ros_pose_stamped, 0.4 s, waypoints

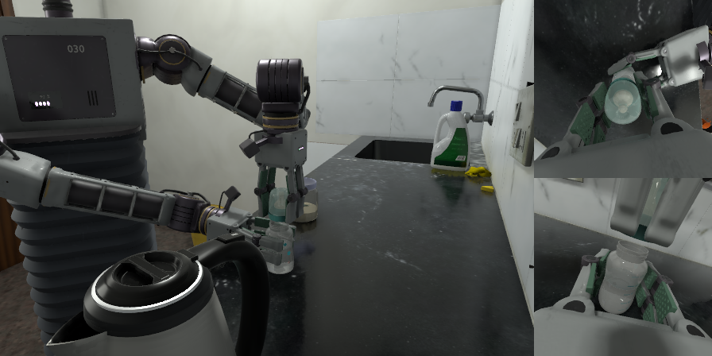R 489 404 54, 69 72 -12, 72 -69 -1, 52. L 492 406 131, -1 -1 -100, -78 -63 1, 45. Camera 1088 192 377, -91 29 -29, 31 95 -3
right_pose: {position: {x: 0.4887, y: 0.4042, z: 0.0540}, orientation: {x: -0.690, y: -0.290, z: -0.609, w: 0.263}}
right_gripper: {position: 0.0521}
left_pose: {position: {x: 0.4924, y: 0.4056, z: 0.1309}, orientation: {x: 0.902, y: -0.431, z: -0.002, w: 0.005}}
left_gripper: {position: 0.0455}

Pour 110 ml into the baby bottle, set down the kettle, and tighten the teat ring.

right_pose: {position: {x: 0.4886, y: 0.4043, z: 0.0537}, orientation: {x: -0.690, y: -0.291, z: -0.609, w: 0.262}}
right_gripper: {position: 0.0420}
left_pose: {position: {x: 0.4907, y: 0.4034, z: 0.1286}, orientation: {x: 0.902, y: -0.433, z: -0.002, w: 0.005}}
left_gripper: {position: 0.0358}
